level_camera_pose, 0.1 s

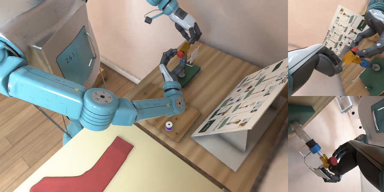R 107 548 615, 62 -31 72, -76 -2 65, 31, tips 15 24 124, 24 70 125, 6 70 125. L 157 516 674, 38 92 10, -69 21 70, 12, tips 16 -32 124, 25 -59 126, 6 -59 125. Base. Camera 1507, -5 79 60, 100 7 0
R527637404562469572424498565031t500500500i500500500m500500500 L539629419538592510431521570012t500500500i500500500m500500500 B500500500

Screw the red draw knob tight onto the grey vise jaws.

R527637404562470572429518568028t500501500i500499500 L539629419538592510431521570000t504482494i498511496m499508496
